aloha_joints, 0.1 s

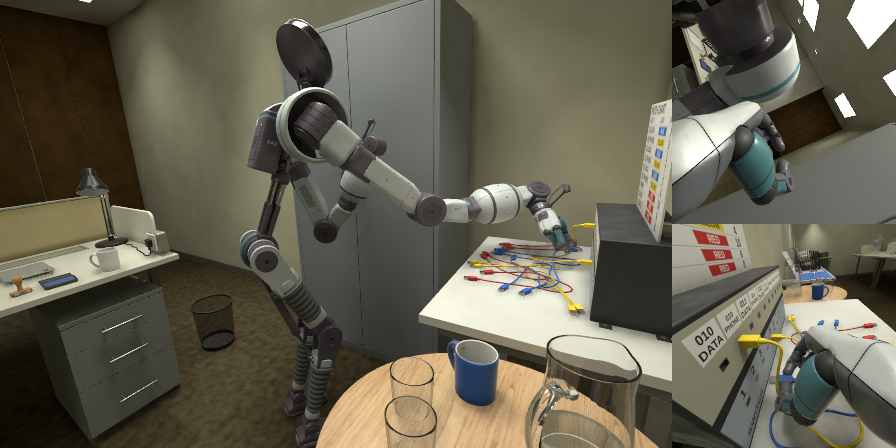R joints 66 10 8 50 -49 -105 148, 797 -587 837, 24 -56 -79, -92 -38 -1, 0, tips 24 44 133, 27 74 135, 9 56 79. L joints 37 -1 -34 137 -148 -110 105, 315 237 1276, 17 97 18, 98 -18 1, 7, tips 24 -39 133, 26 -78 136, 9 -54 93. Torso joints 493. Base. Camera -336 -1247 1251, 38 89 -24, 91 -40 -7
[0.653, -0.024, -0.593, 2.397, -2.577, -1.928, 1.830, 0.06, 0.024, -0.039, 0.133, 0.026, -0.078, 0.136, 0.009, -0.054, 0.093, 1.158, 0.180, 0.145, 0.867, -0.856, -1.839, 2.582, 0.00, 0.024, 0.044, 0.133, 0.027, 0.074, 0.135, 0.009, 0.056, 0.079, 0.493, 0.000, 0.000, 0.000]

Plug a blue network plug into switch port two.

[0.653, -0.024, -0.592, 2.397, -2.577, -1.928, 1.830, 0.06, 0.024, -0.039, 0.133, 0.026, -0.077, 0.135, 0.009, -0.054, 0.092, 1.224, 0.193, 0.158, 0.747, -0.858, -1.829, 2.630, 0.00, 0.027, 0.062, 0.123, 0.031, 0.055, 0.124, 0.009, 0.056, 0.079, 0.493, 0.000, 0.000, 0.000]
